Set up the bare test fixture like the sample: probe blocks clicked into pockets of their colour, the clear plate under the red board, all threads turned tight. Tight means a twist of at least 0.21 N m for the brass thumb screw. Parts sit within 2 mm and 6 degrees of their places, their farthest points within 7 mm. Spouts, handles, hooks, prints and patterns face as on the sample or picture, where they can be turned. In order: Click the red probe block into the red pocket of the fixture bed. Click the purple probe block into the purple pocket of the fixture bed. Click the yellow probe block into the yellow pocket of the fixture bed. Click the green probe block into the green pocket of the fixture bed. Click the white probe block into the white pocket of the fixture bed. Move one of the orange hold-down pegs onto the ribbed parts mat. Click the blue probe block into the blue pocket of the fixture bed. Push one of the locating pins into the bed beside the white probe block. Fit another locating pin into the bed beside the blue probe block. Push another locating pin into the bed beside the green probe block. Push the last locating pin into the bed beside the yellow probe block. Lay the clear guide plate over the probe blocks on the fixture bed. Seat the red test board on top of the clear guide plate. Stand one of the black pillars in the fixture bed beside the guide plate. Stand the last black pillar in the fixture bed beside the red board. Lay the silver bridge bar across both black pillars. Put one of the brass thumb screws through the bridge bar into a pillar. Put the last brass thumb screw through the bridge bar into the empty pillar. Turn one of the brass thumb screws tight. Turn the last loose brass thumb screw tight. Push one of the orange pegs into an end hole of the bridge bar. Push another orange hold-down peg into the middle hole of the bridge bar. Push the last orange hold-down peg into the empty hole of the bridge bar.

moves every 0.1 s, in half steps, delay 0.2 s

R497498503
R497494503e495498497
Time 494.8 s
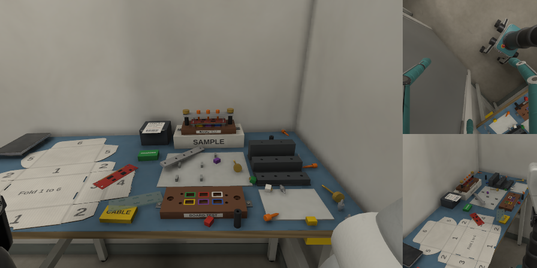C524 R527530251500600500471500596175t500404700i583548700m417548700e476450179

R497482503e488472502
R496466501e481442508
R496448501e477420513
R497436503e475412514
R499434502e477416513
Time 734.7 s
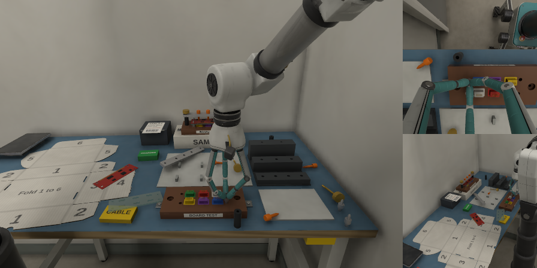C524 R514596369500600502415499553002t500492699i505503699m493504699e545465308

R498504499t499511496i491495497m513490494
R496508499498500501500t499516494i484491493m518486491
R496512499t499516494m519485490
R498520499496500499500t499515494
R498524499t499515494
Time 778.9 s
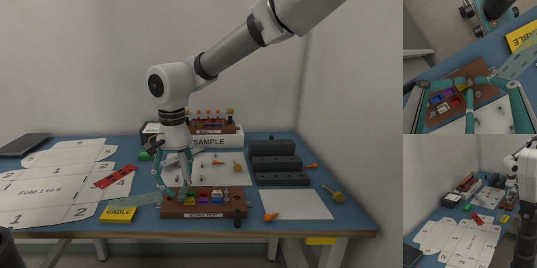C524 R483595370500600500452500588021t500483700i514509699m485508700e544475327

Rt500506500i496498500m505497500
Rt500506500i496498500m505497500
Rt500506500i496498500m505497500
Rt500502500i496497500m505497500
Rt500504499i497498499m505497498
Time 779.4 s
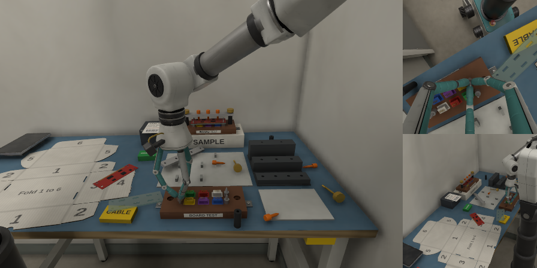C524 R483595370500600500452500588004t500493700i508505700m493504700e544475327

Rt500509496i490494495m511494494
Rt500514494i484491492m517490491
Rt500515493i482490491m518490491
R497502497t500513494
R497506497m519489491
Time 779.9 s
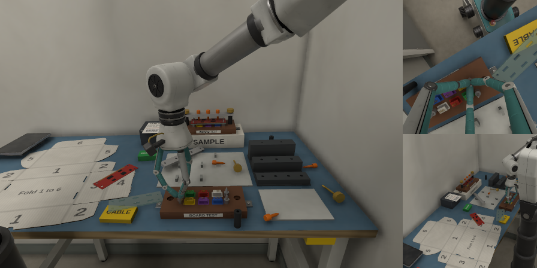C524 R483595370500600500452500588001t500495699i507505699m494504700e544475327

R497514497i483490492m518489491
R499522496
R499530496
R499532496
R499530496
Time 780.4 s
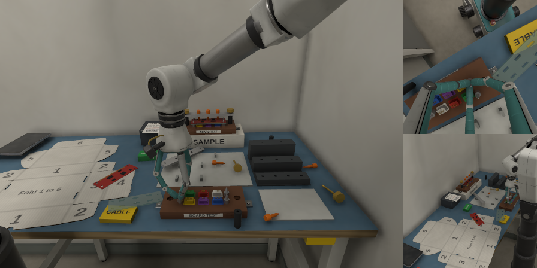C524 R483597370500600501452499588001t500495699i507505699m494504700e544476327

R497530497
hold
hold
hold
R499514496
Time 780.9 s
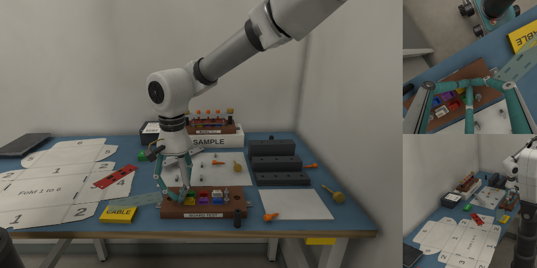C524 R483599370500600501452499588001t500494698i507504698m493503698e544476328

R499500496t500510497i488493496m513493496
R497498497t500503499i496498499m505498499
R497498497t500499500i501500500m499500500
Rt500498500
Ri501500500m498500500
hold
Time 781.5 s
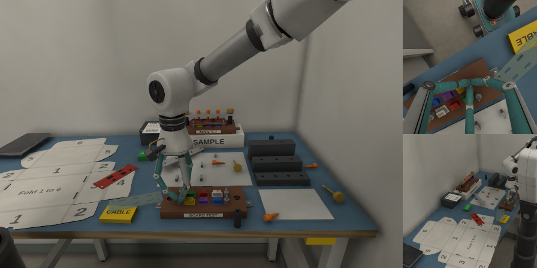C524 R484598370500600501452499588003t500493698i507504698m493503699e544476328

R498496499t500499500i502501500m498501500
R498486499t500497500i503502500m496502500
R498476499
R498468499t500496500i502501500m497502500
R498466499t500496501i502501501m498502501
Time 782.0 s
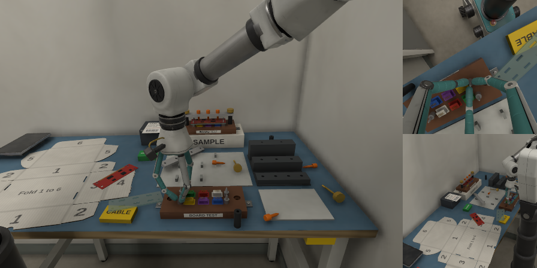C524 R483598370500600500452500588010t500490698i510506698m489505699e544476328

R498474499t500496501i502501501
Ri502501501
Rm500501500
hold
hold
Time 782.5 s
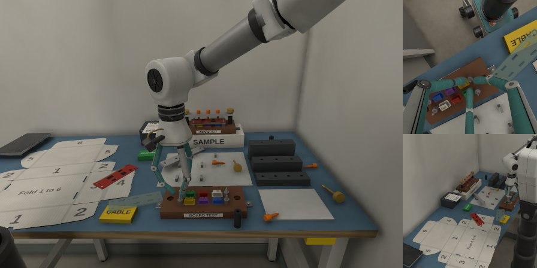C524 R483593370500600501452500588018t500485699i513507699m486507699e545474325

R496498499498506501500t500494500i505503500m495503500
R492498500496514501500t500489500i510506500m490506500
R486496502495524504500t500484500i514508500m486508500
R480496504495532504500t500483500i515509500m485509500
R475494506493540504500t500483500i515509500m485509500e501496516
R471494507493546504500m490506500
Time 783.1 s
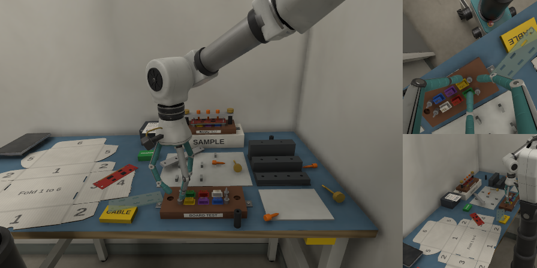C524 R483593370499600499458501591040t500473699i523513700m477513699e544475326

R469492507491548505500
R466494506491548505500
R464492507489548505500
R462492507489548505500
R461492510489548503500
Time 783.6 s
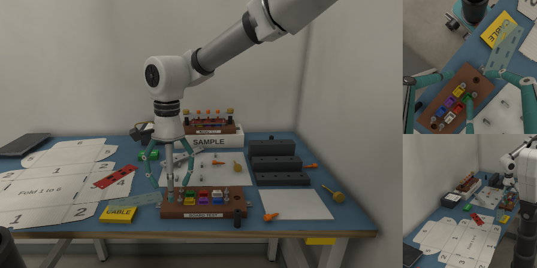C524 R477592371495600494488505599074t500457699i537522700m463522699e544475331

R461494508488548502500
R461494510488548502500
R461494510488548502500
R461494508488548502500
R461494508487548500500
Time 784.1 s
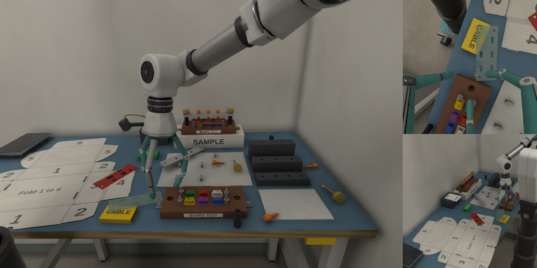C524 R470591373490599489522513597074t500457699i537522700m463522699e542478337

R461496508485548500500
R461496508485548500500
R461498508485548500500
R461498510485548498500e491506526
R463500509485546498500
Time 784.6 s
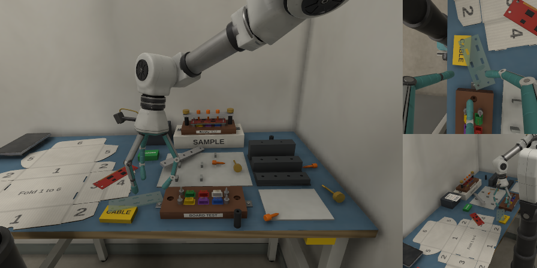C524 R462590375484597484553522582074t500457699i537522700m463522699e540481344

R465500508483546499500
R467502508482546497500
R468504505482546497500
R470504505482544497500
R474506504484542496500
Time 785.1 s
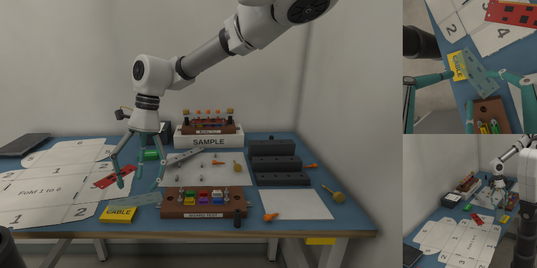C524 R454590377479595479576530557074t500457699i537522700m463522699e537483350

R480504504487534498500
R486504502491524497500
R490502501495514497500
hold
hold
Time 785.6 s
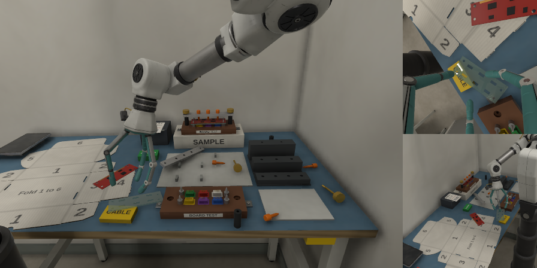C524 R450591378475593475589533531074t500457699i537522700m463522699e535486353

hold
hold
R497508497
R494520495
R491534492
R491542492
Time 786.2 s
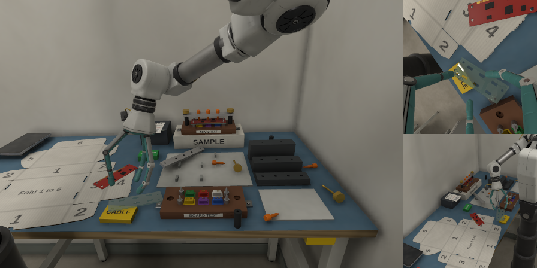C524 R449592378474593475590532528074t500457699i537522700m463522699e535486354

R491544492
R491540492
R492530494
R494518495e495504506
R497508497500500500500
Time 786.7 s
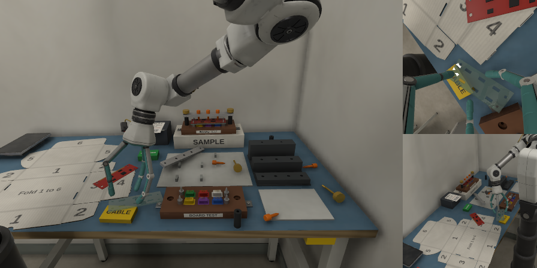C524 R448600377474593474590533528074t500457699i537522700m463522699e533490355

R498502499
hold
hold
hold
R498500499
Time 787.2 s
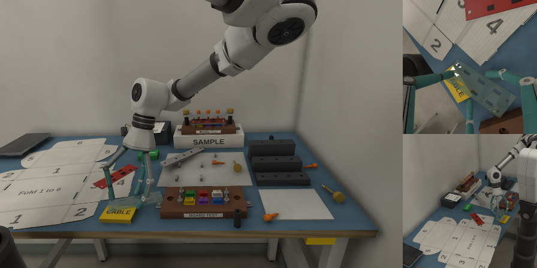C524 R447603376474593474590533528074t500457699i537522700m463522699e532491356

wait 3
Rt500503500i498498500m502499500
Rt500508500i493496500m507496500
Rt500501500i499499500m501499500
Rt500505499i493496499m507496499
Rt500507499i488494498m512494498
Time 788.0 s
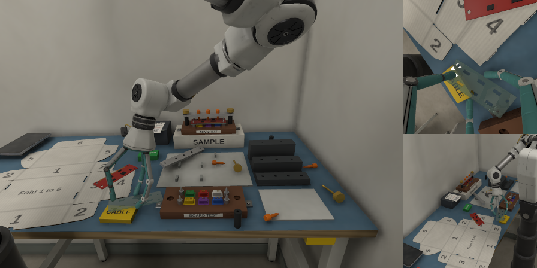C524 R447603376474593474590533528065t500462699i534519700m466520700e532491357

Rt500510498i487493497m513493497
Rt500503500i493497499m507497499
Rt500505500i489496499m511496499
Rt500505500i488496498m512496498
Ri487496498m513495498
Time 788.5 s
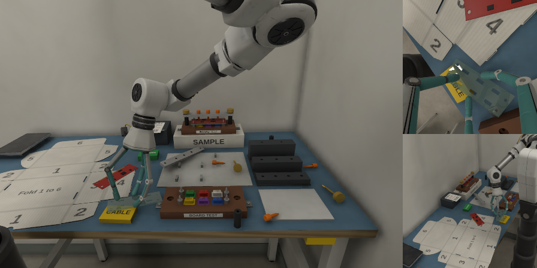C524 R447603376474593474590533528053t500469698i530515699m469515699e532491357

R498498499
R501488498500502500500t500495502i496503501m504503501
R510472497502504499500m505504501
R529448498504508499500i495503500
R551430495506514500500i494501499m506501499
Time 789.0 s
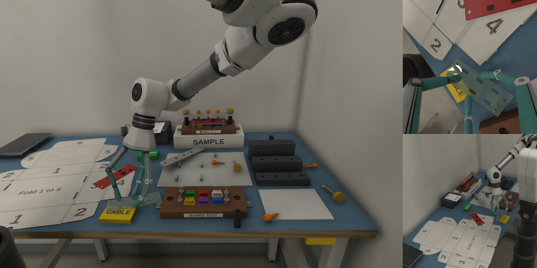C524 R448602376474593474590533528052t500471699i530515700m469515700e532491356

R580422495509520502500m506500499
R602422490509524503500i500499500m500499500
R620432489511526503500
R630446488511526503500i502499500m498499500
R638466488512528505500
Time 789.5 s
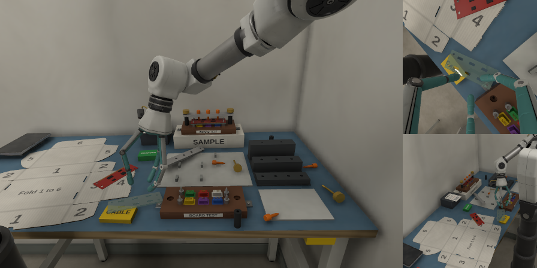C524 R461589376471594483593532519048t500469700i526517699m475517700e541481340

R638484488512528505500
R626502487510528505500
R606516491510524505500
R571524493507518504500
R543524496505512503500
